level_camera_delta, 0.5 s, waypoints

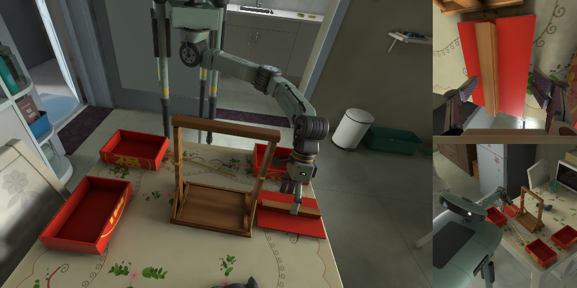R 288 558 420, -3 95 -31, 13 31 94, 100. Base. Camera 1346, 6 63 77, 100 -9 0

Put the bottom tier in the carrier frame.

R501462504501500501488 B500500500
